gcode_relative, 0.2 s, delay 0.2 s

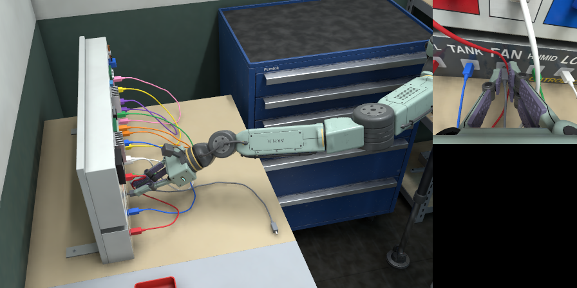R 1059 296 68, 88 16 -45, 23 -97 12, 12. Base. Camera 814 1185 914, 4 -78 -62, -100 -3 -3

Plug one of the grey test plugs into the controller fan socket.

G91 G1 X6.8 Y1.8 Z-0.7 A-0.1 B-0.4 C-0.1 S0.1
